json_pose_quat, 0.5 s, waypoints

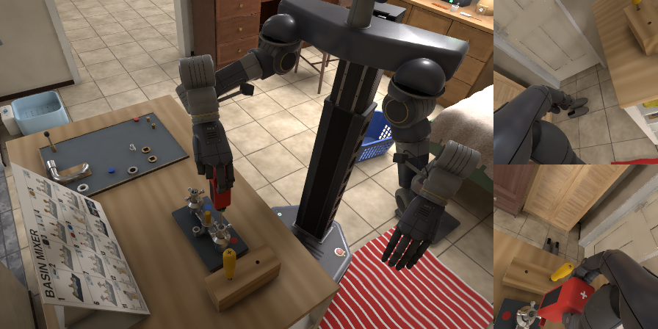R 556 -32 1146, 0 0 -100, 54 84 1, 35, tips 12 21 124, 24 71 125, 5 72 125, -10 43 56, -22 42 51. L 346 351 1016, 0 0 -100, -100 0 0, 96, tips 15 12 123, 21 -106 124, 4 -106 125, -13 -107 122, -28 -104 102. Base. Camera 937 320 1693, -58 -43 -70, -62 78 4
{"right": {"position": [0.556, -0.032, 1.146], "rotation": [0.000, 0.282, 0.959, 0.003], "gripper": 0.035, "thumb": [0.012, 0.021, 0.124], "index": [0.024, 0.071, 0.125], "middle": [0.005, 0.072, 0.125], "ring": [-0.010, 0.043, 0.056], "little": [-0.022, 0.042, 0.051]}, "left": {"position": [0.346, 0.351, 1.016], "rotation": [0.001, -0.707, 0.707, -0.002], "gripper": 0.096, "thumb": [0.015, 0.012, 0.123], "index": [0.021, -0.106, 0.124], "middle": [0.004, -0.106, 0.125], "ring": [-0.013, -0.107, 0.122], "little": [-0.028, -0.104, 0.102]}, "base": [0.000, 0.000, 0.000]}

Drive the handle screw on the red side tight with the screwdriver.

{"right": {"position": [0.557, -0.032, 1.148], "rotation": [0.002, 0.250, 0.968, 0.004], "gripper": 0.021, "thumb": [0.021, 0.061, 0.108], "index": [0.021, 0.050, 0.119], "middle": [0.005, 0.051, 0.117], "little": [-0.021, 0.042, 0.051]}, "left": {"rotation": [0.001, -0.707, 0.707, -0.001]}}
